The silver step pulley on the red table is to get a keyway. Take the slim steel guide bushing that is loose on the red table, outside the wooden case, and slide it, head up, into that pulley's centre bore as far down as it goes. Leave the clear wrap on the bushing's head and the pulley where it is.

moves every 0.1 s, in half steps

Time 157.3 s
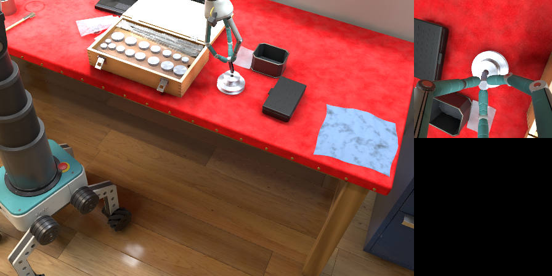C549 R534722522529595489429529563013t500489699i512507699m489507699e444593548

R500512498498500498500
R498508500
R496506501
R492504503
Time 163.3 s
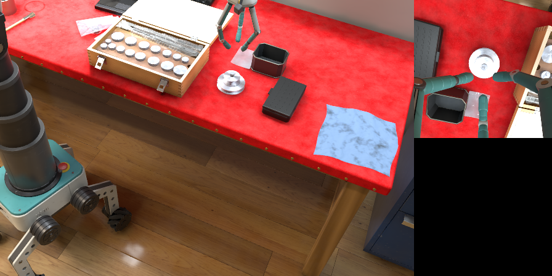C549 R537706520501600500424501565036t500476700i521512700m479512699e459585538

hold
hold
hold
hold
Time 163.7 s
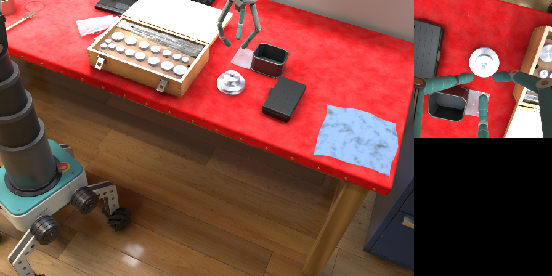C549 R538705520501600500424501565036t500476700i521512700m479512699e458584538

hold
hold
hold
hold
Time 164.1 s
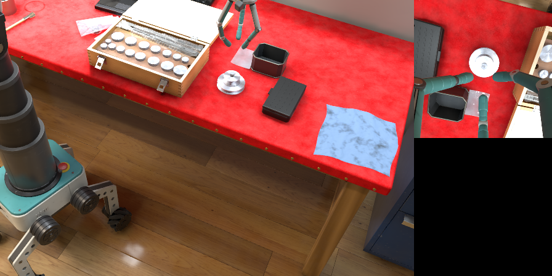C549 R538705520501600500424501565036t500476700i521512700m479512699e458584538

done
